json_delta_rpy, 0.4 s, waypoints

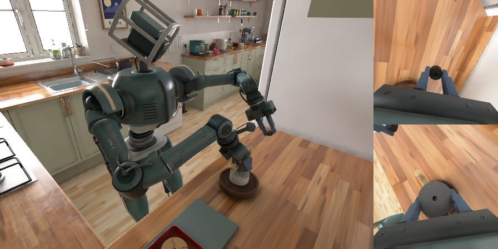R 481 65 120, 20 51 -84, 93 -37 0, 66. L 489 277 161, 55 6 -83, 83 10 55, 29. Base. Camera 738 -527 596, -59 66 -47, 74 67 0

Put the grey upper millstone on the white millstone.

{"right": {"position": {"x": 0.0, "y": 0.0, "z": -15.5}, "grip": 0.51}, "left": {"position": {"x": -0.2, "y": 0.1, "z": 0.1}, "grip": 0.00}, "base": {"forward": -0.2, "left": 0.0, "turn_left": 0.0}}
